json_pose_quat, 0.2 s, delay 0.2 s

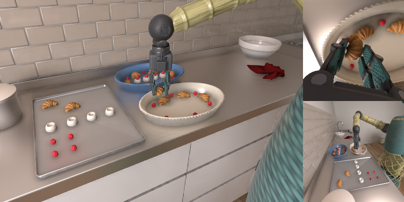R 655 -88 94, 0 -1 -100, -57 -82 1, 36. Base. Camera 107 366 475, 68 -51 -53, -60 -80 1
{"arm": {"position": [0.655, -0.088, 0.094], "rotation": [0.005, 0.954, -0.299, 0.000], "gripper": 0.036}, "base": [0.000, 0.000, 0.000]}

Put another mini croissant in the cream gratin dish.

{"arm": {"position": [0.608, -0.133, 0.095], "rotation": [0.006, 0.898, -0.440, -0.001]}}
